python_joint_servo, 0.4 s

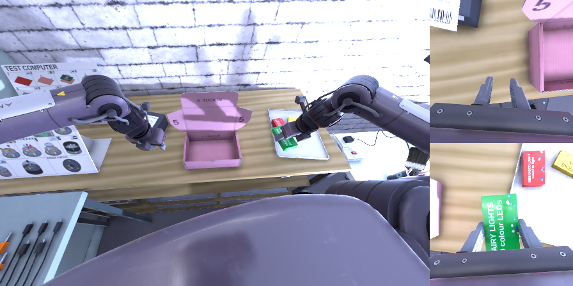R joints 109 104 -110 128 -76 -13 114, 372 -415 122, 31 -2 -95, -5 -100 1, 57. L joints 103 35 -106 110 -71 -2 139, 479 96 132, 19 -9 -98, -42 -91 0, 30. Torso joints 759. Base. Head -18 56. Camera 122 -24 608, 53 -17 -83, -31 -95 0
right.servo_j([1.910, 1.822, -1.918, 2.229, -1.320, -0.224, 1.998])
right.gripper.move(0.057)
left.servo_j([1.802, 0.619, -1.847, 1.916, -1.236, -0.029, 2.428])
left.gripper.move(0.030)
torso.move(0.759)
base.move(0.000, 0.000, 0.000)
head.move(-0.314, 0.977)

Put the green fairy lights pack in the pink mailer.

right.servo_j([1.853, 1.548, -1.913, 2.371, -1.302, -0.270, 2.355])
right.gripper.move(0.052)
left.servo_j([1.802, 0.618, -1.847, 1.915, -1.236, -0.028, 2.428])
